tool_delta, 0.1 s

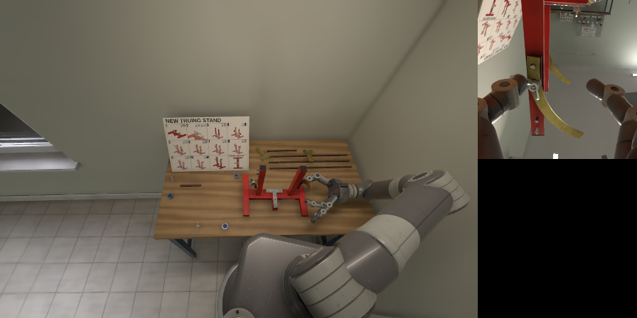R 309 844 387, -100 0 1, -1 0 -100, 75, tips 0 -50 176, 30 123 159, 0 48 178, -30 125 157. Base. Camera 981, 0 83 55, 100 0 0

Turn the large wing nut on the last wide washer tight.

R513515499500500501502t500499500i500502498m500500500r500500500 B500500500
